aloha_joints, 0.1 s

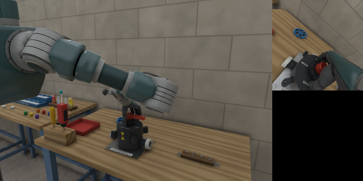R joints 52 53 -77 114 28 -66 69, 514 -143 141, -1 1 -100, 100 1 -1, 76, tips 15 1 124, 21 92 126, 4 92 125, -12 93 121, -28 94 107. Torso joints 842. Base. Camera -266 -640 538, 84 49 -24, 50 -87 -1
[0.899, 0.918, -1.343, 1.987, 0.481, -1.156, 1.212, 0.79, 0.015, 0.001, 0.124, 0.021, 0.092, 0.126, 0.004, 0.092, 0.125, -0.012, 0.093, 0.121, -0.028, 0.094, 0.107, 0.842, 0.000, 0.000, 0.000]

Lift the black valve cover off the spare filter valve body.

[0.900, 0.919, -1.342, 1.988, 0.481, -1.157, 1.212, 0.70, 0.015, 0.007, 0.124, 0.021, 0.089, 0.126, 0.004, 0.087, 0.125, -0.012, 0.088, 0.121, -0.027, 0.089, 0.109, 0.842, 0.000, 0.000, 0.000]
